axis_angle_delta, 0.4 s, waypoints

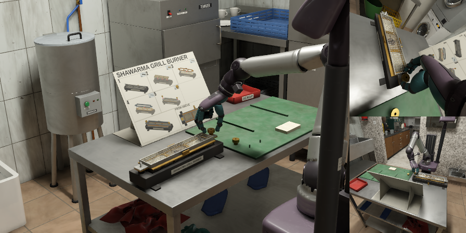R 538 4 93, -1 0 -100, 59 81 -1, 31, tips 15 24 124, 24 70 125, 6 70 125, -10 40 66, -21 39 59. Base. Camera -659 1035 751, 75 -55 -36, -60 -80 -5

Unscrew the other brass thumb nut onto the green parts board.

position: 0.0 -0.1 -0.1; rotation: 0.00 -0.01 -1.00 49.5; gripper: 3.1; thumb: 0.0 0.0 0.0; index: 0.0 0.0 0.0; ring: 0.0 0.0 0.0; little: 0.1 0.0 0.0
base: 0.0 0.0 0.0
